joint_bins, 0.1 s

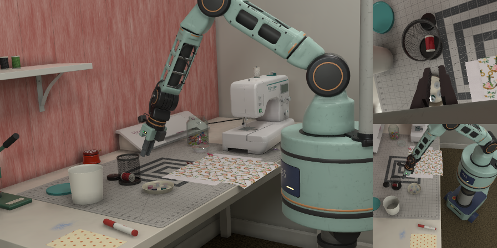R joints 28 48 -5 105 -131 -5 -31, 567 -330 96, 35 -21 -91, -71 -69 -11, 14. Torso joints 164. Camera 710 1359 525, -17 -97 -18, -98 19 -5

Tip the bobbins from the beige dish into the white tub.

149 130 153 135 127 144 116 46 128
